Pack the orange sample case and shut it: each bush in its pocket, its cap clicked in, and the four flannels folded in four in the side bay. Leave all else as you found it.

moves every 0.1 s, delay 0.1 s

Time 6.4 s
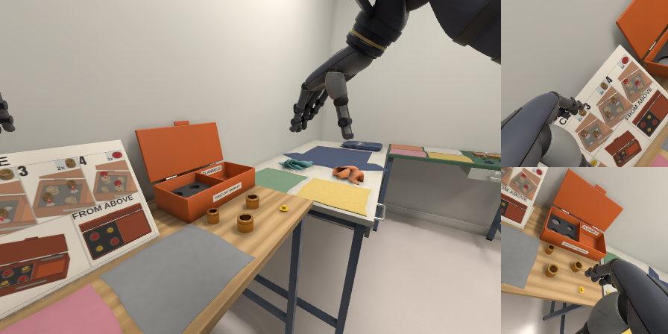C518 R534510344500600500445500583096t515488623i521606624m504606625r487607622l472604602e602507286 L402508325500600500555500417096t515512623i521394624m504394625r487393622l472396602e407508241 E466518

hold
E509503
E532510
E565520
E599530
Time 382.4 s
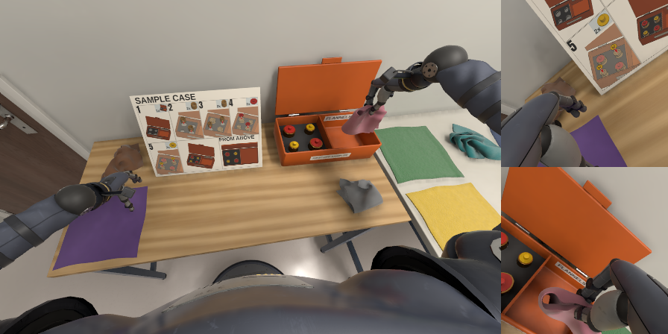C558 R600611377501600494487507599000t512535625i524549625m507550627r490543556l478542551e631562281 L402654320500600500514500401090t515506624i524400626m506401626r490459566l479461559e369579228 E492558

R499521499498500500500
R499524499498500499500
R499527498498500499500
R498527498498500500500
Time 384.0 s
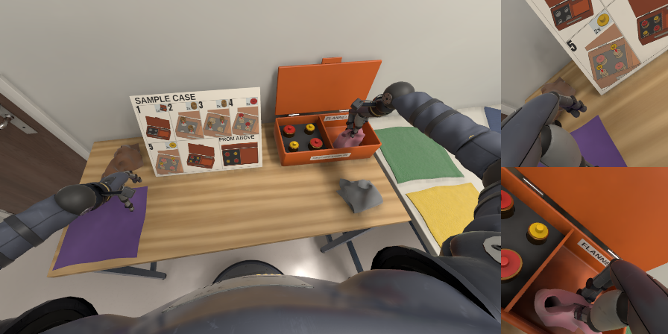C558 R598643380503597478487522597000t512535625i524549625m507550627r490543556l478542551e619576292 L402654320500600500514500401090t515506624i524400626m506401626r490459566l479461559e369579228 E492558

R499511512
R498511512
R498512511
R498513510
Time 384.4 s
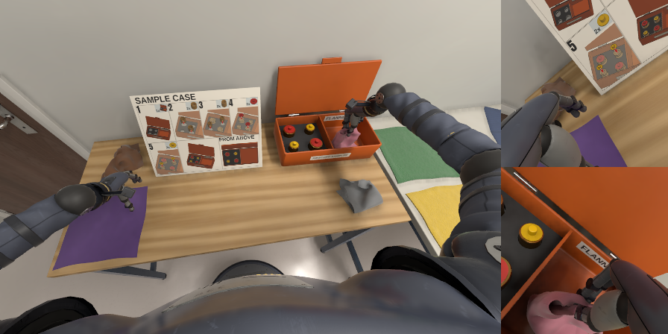C558 R598648385503597478486522597000t512535625i524549625m507550627r490543556l478542551e614579297 L402654320500600500514500401090t515506624i524400626m506401626r490459566l479461559e368579228 E492558

R499513509
R499513509
R499513508
R499514507
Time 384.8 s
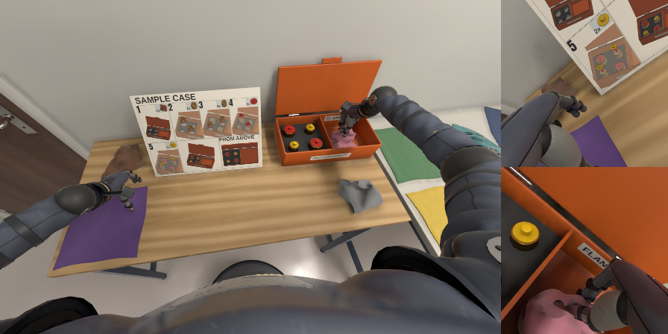C558 R597654389503597478487522597000t512535625i524549625m507550627r490543556l478542551e609582301 L402654320500600500514500401090t515506624i524400626m506401626r490459566l479461559e369579228 E492558

R499514507
R499513506
hold
hold
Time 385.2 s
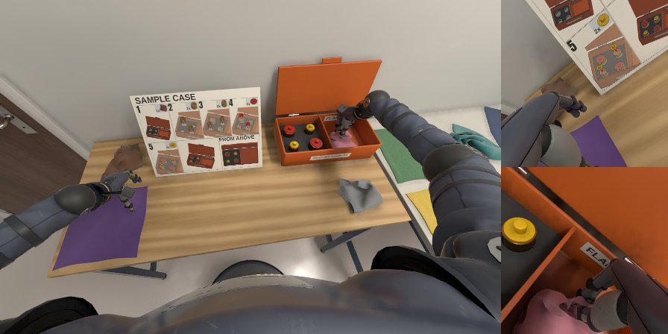C558 R597659392503597478487522597000t512535625i524549625m507550627r490543556l478542551e604584304 L402654320500600500514500401090t515506624i524400626m506401626r490459566l479461559e369579228 E492558

R501500500
hold
hold
R500494497
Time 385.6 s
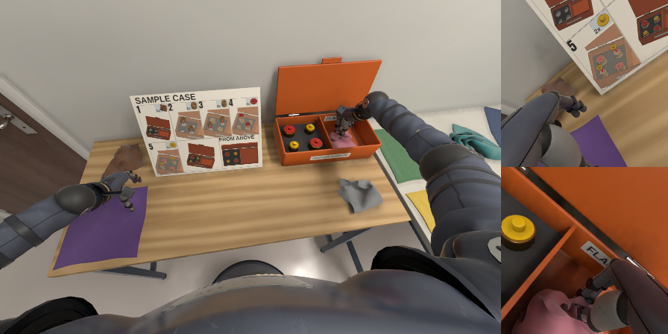C558 R597659392503597478487522597000t512535625i524549625m507550627r490543556l478542551e604584304 L402654320500600500514500401090t515506624i524400626m506401626r490459566l479461559e369579229 E492558

R501487494501500500500e516492491
R502479490503500500500
R502474488503500501500
R502472487503500501500
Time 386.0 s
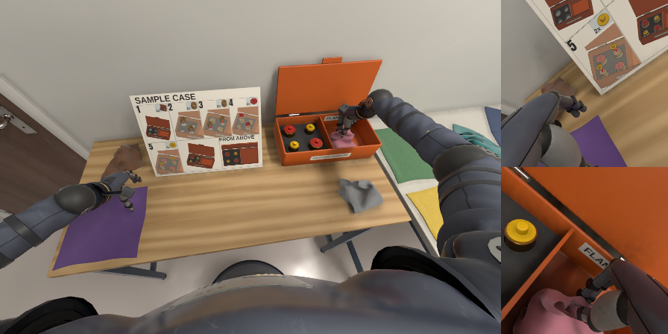C558 R597653389503598481487519597000t512535625i524549625m507550627r490543556l478542551e613580298 L402653320500600500514500401090t515506624i524400626m506401626r490459566l479461559e369579228 E492558

R501471488503500501500
R501471488503500501500
R501471489503500501500
R502470489503500501500
